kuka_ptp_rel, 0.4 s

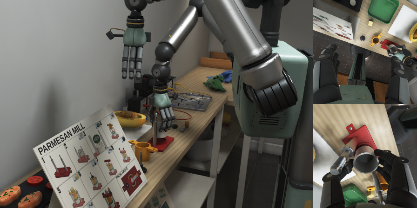R joints -40 134 20 130 -48 10 19, 395 -310 85, -3 3 -100, -74 67 4, 53, tips 0 -33 144, 23 30 146, 0 37 147, -23 30 146. L joints 149 -5 -123 84 -56 62 -88, 482 -64 376, 0 0 -100, 0 -100 0, 126, tips 0 76 145, 23 -74 147, 0 -74 147, -23 -74 147. Torso joints 752. Base. Camera 324 1318 697, 5 -95 -30, -100 -7 5

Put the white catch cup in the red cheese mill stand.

R: PTP_REL {A1 -0.87, A2 0.11, A3 -0.03, A4 -0.37, A5 0.42, A6 -0.53, A7 -0.17}
R: GRIP(38.4)
